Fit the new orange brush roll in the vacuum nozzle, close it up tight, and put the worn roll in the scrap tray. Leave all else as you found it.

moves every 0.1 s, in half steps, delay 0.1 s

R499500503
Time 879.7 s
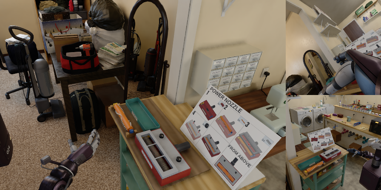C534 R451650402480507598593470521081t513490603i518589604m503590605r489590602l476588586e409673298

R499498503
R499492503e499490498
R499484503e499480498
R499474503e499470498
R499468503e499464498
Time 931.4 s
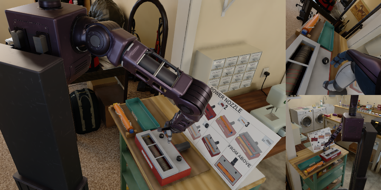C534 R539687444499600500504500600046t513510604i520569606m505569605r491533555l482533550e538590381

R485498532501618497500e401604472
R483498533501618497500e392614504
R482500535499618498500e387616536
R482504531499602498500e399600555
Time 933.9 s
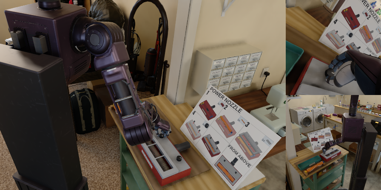C534 R534695454500600500599500515019t512523605i520554606m505554605r491533555l482533550e502626387

R498502501500490500500t501512497i499492498r500500498l500500498
R498500501500476500500t502513497m500494498r500500498
R498500501498458501500t502514496i499491498m500494498
R499502503498426501500t501515496m500493498r500501498l500501499e567452467
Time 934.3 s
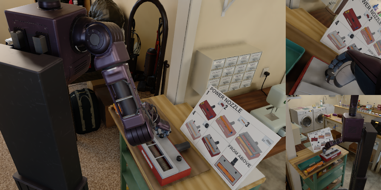C534 R534695454500600500598499522017t513524604i520554605m505553605r492534553l482533548e503625386

R499502503500398500500t501516495i498490497l500501499
R497500503501382502500t501518494m500492497r500501498l500501498
R497502503501378502500t502519494i498490497
R497502503501388502500i498489496m500491496r500500498l500501498
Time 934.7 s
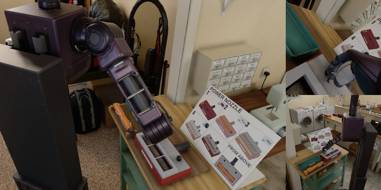C534 R533695454501600500567500574017t512524604i520553606m505553605r492535551l482534546e519614380

R496502501501396502500t503517495i499491497m500492497r500500498
R494500502501404502500t503515495i499492497m500493497l500501498
R497500503500410500500t503514496i499493498m499494498r500501498
R499500503500416500500t503514496i499494498m499495498e549456586
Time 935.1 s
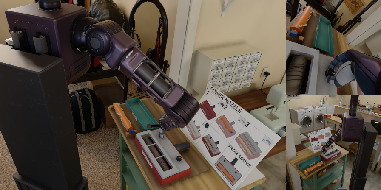C534 R533695454500600500502500600017t512523604i520552605m505553605r492535549l482535544e536600389

R496500501500410500500t503518495i498493498m500494498
R496500501498396501500t502520494i498492498m500494498r500501499
R498500501498382501500t503521493i498490497m500493497
R498500501497378499500t503520494
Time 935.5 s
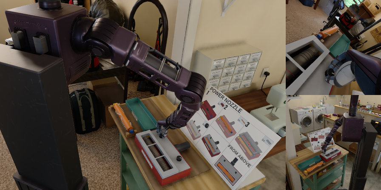C534 R533695454500600501443499582017t513523604i520553605m505552605r492536547l481535543e543593405

R496500501497378499500t502518494i499490497m500493497
R496500501497378499500t501516495i499491497m500494498
R498500501497378499500t501515495i499492497m500495498
R498500501499376498500t501513496
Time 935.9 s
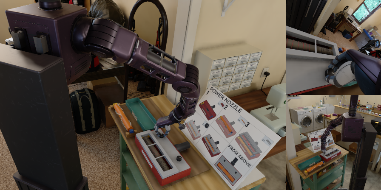C534 R533695454500600501401500514017t513524604i520553606m505553605r492536547l481535543e541595422

R498500501499376498500t501512497i499493498m500496499
R496500501500376500500t501515496i499492498m500494498
R498500501500378500500t502519494i498490497m500493497
R498500501499380498500
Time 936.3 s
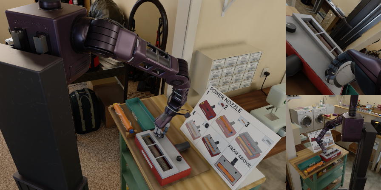C534 R533695454500600500424500436017t513523604i520553605m505553605r492536547l481535543e536597437

R498500501499378498500t501516495i498491497
R498500501499380498500t501515495m500494498e490488530
R498500501500380500500e496490517
R498500501500380500500e500494506
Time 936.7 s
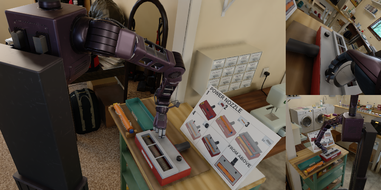C534 R534695454500600500496500400017t513524604i520553605m504553605r492536547l481535543e533594445

R498500501500388500500t501517495e503496497
R498500501502400499500
R496500501502430499500t501518494i499490497m501493497e504500494
R496500501500464500500
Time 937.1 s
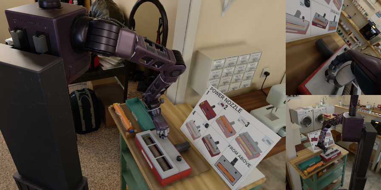C534 R534695454500600500566500425017t513524604i520553605m504553605r492536547l481535543e534593445

hold
Rt500516495
hold
Rt500512497i498493498m499495498
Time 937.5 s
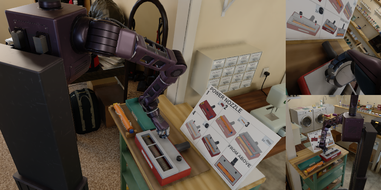C534 R533695454500600500577500436017t513524604i521553606m506553605r492536547l481535543e534593445

R498500501502504499500t500504499i499498499m500498499
R498500501502512499500t501499500i500501500m500501500
R498500501500530500500t501497500i500503500m501503500
R498500501500552500500t501495500i500505500m500505500
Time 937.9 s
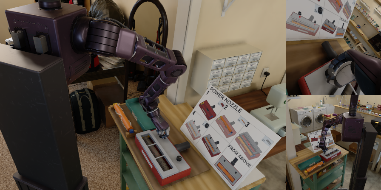C534 R533695454500600500575500434019t512523604i520555606m505555605r492536547l481535543e534593445

R498500501500582500500t501493500i500507500m500507500r500499504l500499503
R500500500500604500500t500496500r500499503
R499500498500616500500i500502500m500502500r500498506l501498504
R497498499500618500500r500500503l500499502
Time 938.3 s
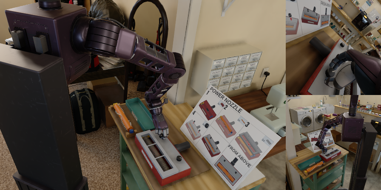C534 R533695454500600500534500406032t513517604i521561606m506562605r492535550l481534545e534595443

R497498499500620500500r500501503
R497498499501620502500r500500502l500500501
R497500499501620502500
R497500499500620500500r500499502l501499503
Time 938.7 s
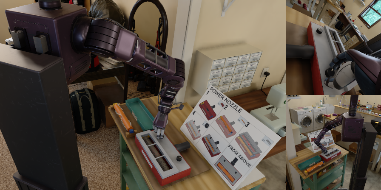C534 R533695454500600500454500411032t513517604i520561606m506561605r492535553l481533547e534599438

R499500498500620500500
R499498498500618500500l500500501
R497498499500618500500
R497498499502620499500
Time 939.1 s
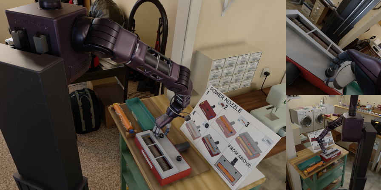C534 R534695454500600500404500473032t513517604i520561606m506561605r492534555l482532550e537600427

R497498497502620499500
R497498497502620499500
R496498500503620501500
R496498500503620501500
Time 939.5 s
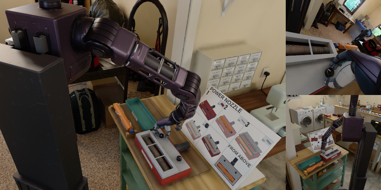C534 R534695454500600499414501552032t513517604i520561606m506561605r492534555l482533550e541597411

R494498500502620499500
R494500500500618500500
R493500498500618500500
R495500498500618500500
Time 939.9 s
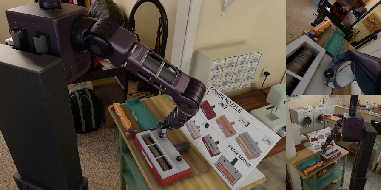C534 R534695455500600500480500598032t513517604i520561606m506561605r492534555l482533550e540596396

R497498497499622498500
R497498499499622498500
R496498501501620497500e425574489
R495500504501618497500
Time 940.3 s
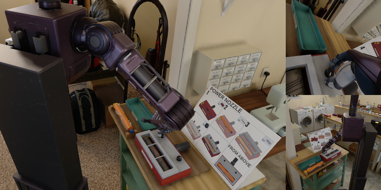C534 R534695454499600500557501582032t513517604i520561606m506561605r492534555l482533550e529607384

R493498505499606496500
R493498503499588498500
R495498504499552498500
R497498503499522498500
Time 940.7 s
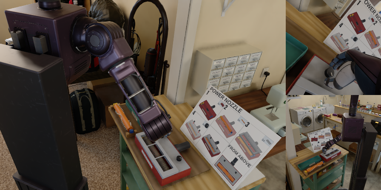C534 R534695454499600500597501524032t513517604i520561606m506561605r492534555l482533550e514620387

hold
hold
hold
R497500503t500505500i499494500m500495500
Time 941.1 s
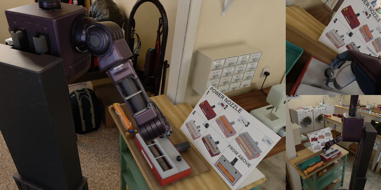C534 R534695454500600500599500514032t513517604i520561606m506561605r492534555l482533550e512622389

R497500503500498500500
R499500503500496500500i500494500m500495500
Rt500504500i500496500m500495500
R500500500500494500500m500497500
